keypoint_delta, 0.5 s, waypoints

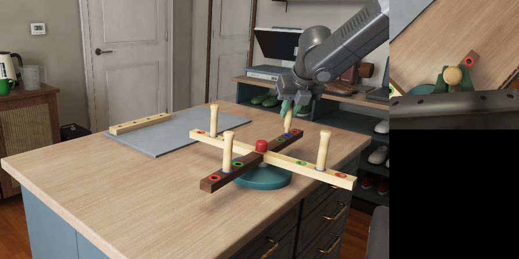R 266 264 905, -6 85 52, 100 1 10, 18. Base. Camera 397, 1 33 94, 100 -3 0

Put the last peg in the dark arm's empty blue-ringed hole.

R505512502517499501481499498
